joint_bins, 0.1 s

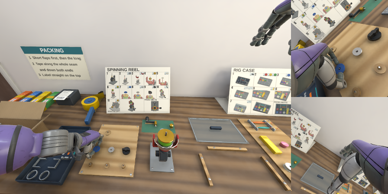R joints 137 58 -65 87 -100 100 -153, 530 -325 458, 0 0 -100, 100 0 0, 96, tips 15 -12 123, 21 106 124, 4 106 125, -13 107 122. L joints 113 70 -119 119 33 -38 65, 464 250 14, 0 0 -100, -97 25 0, 15, tips 17 -24 106, 17 -66 108, 6 -44 72, -10 -40 63. Torso joints 416. Base. Head 3 34. Camera 180 4 515, 82 4 -56, 5 -100 0

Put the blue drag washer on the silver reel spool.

128 128 128 128 128 128 128 255 128 128 128 128 128 128 128 128 128 128 128 128 128 128 128 128 128 128 128 1 128 128 128 128 128 128 128 128 128 128 128 127 128 128 128 128 128 128
